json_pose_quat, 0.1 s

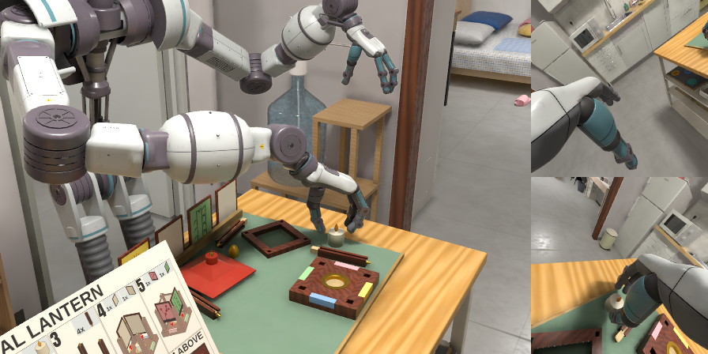R 735 38 62, 4 5 -100, 70 71 6, 46, tips 22 24 153, 34 91 154, 9 91 154. L 517 564 237, 0 0 -100, -100 0 0, 119, tips 21 14 152, 34 -129 154, 9 -130 154. Base. Camera 1347 -1025 734, -55 72 -41, 80 60 -1
{"right": {"position": [0.735, 0.038, 0.062], "rotation": [0.010, 0.381, 0.924, 0.029], "gripper": 0.046, "thumb": [0.022, 0.024, 0.153], "index": [0.034, 0.091, 0.154], "middle": [0.009, 0.091, 0.154]}, "left": {"position": [0.517, 0.564, 0.237], "rotation": [0.000, 0.707, -0.707, 0.000], "gripper": 0.119, "thumb": [0.021, 0.014, 0.152], "index": [0.034, -0.129, 0.154], "middle": [0.009, -0.130, 0.154]}, "base": [0.000, 0.000, 0.000]}

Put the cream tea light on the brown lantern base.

{"right": {"position": [0.736, 0.038, 0.048], "rotation": [0.011, 0.381, 0.924, 0.029], "thumb": [0.022, 0.025, 0.153]}, "left": {"thumb": [0.021, 0.013, 0.152], "index": [0.033, -0.130, 0.154]}}
